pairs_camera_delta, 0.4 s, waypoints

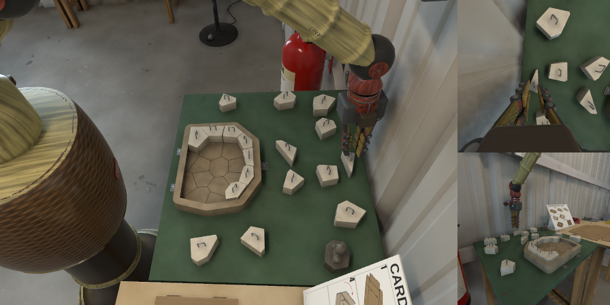R 311 -13 856, 16 60 79, -98 18 6, 18. Base. Camera 780, -9 -60 -80

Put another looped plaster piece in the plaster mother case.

position x=+2 y=+15 z=+20 rotation rx=-0.1 ry=-0.3 rz=-0.4 grip=-18 | base forward=+0 left=+0 turn_left=+0.0
